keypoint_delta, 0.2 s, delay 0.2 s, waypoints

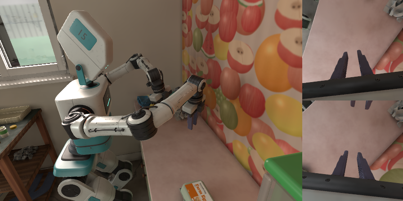R 172 511 762, 2 96 26, 67 -21 71, 29. L 59 513 868, 25 97 3, 68 -20 71, 30. Base. Camera 701, -3 43 90, 100 8 0

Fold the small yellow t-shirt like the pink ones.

R500500500500500500500500500 L501503545502500500502500499 B500500500
